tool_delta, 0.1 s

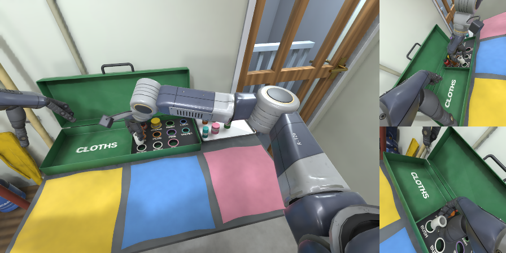R -188 408 401, 0 100 0, -67 0 75, 21, tips 15 30 124, 23 66 125, 6 65 125, -11 43 56, -22 42 51. L -385 297 314, 1 100 0, -55 0 -84, 96, tips 15 12 123, 21 -106 124, 4 -106 125, -13 -107 122, -28 -104 102. Base. Head -12 42. Camera 499, 0 67 74, 100 0 0

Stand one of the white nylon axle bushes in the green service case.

R499499519500500500485t501516495i499492498m500492497r500500500l500500500 L500500500 B500500500 E500501
